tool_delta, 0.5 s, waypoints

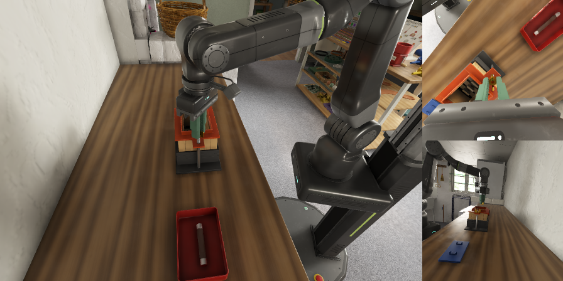R -22 349 427, 0 100 -1, -49 -1 -87, 17. Base. Camera 502, 2 67 75, 100 -3 0

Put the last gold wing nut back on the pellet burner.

R501500515501501497483 B500500500
